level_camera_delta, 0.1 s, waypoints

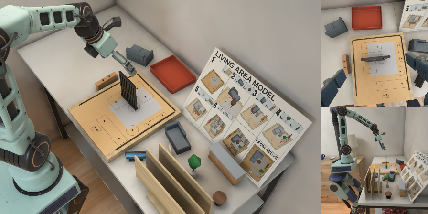R -133 891 878, 33 92 22, 72 -10 -69, 138. Base. Camera 1143, 1 79 61, 100 -1 0

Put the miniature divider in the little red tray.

R516495505509515506500 B500500500
